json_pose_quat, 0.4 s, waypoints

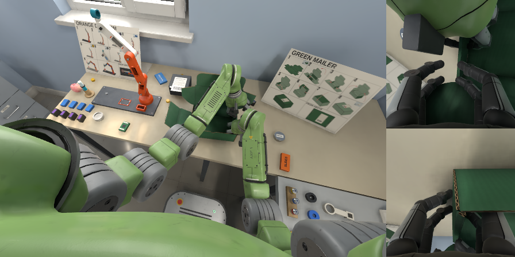R 522 -115 30, 36 4 -93, -12 99 0, 4, tips 18 -1 144, 18 20 143, -18 19 145, -18 -2 144. L 585 -109 102, 8 -38 -92, -9 92 -39, 24, tips 18 20 146, 18 -20 146, -18 -20 146, -18 18 146. Base. Camera 96 15 726, 48 12 -87, 24 -97 0
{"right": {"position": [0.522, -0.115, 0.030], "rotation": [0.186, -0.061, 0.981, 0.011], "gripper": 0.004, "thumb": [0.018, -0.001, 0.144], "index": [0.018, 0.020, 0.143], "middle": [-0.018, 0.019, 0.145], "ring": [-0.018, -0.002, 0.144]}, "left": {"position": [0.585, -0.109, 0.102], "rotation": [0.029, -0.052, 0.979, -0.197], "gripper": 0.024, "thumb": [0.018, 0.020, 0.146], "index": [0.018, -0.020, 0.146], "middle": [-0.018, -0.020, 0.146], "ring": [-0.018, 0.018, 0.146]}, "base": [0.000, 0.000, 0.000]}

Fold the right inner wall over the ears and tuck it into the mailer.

{"right": {"position": [0.521, -0.114, 0.023], "rotation": [0.180, -0.062, 0.982, 0.010], "gripper": 0.000, "thumb": [0.019, 0.004, 0.141], "index": [0.018, 0.009, 0.139], "middle": [-0.019, 0.007, 0.141], "ring": [-0.019, 0.006, 0.141]}, "left": {"position": [0.584, -0.104, 0.080], "rotation": [0.028, -0.052, 0.979, -0.197], "gripper": 0.026, "thumb": [0.019, 0.022, 0.147], "middle": [-0.018, -0.020, 0.147], "ring": [-0.018, 0.022, 0.147]}}
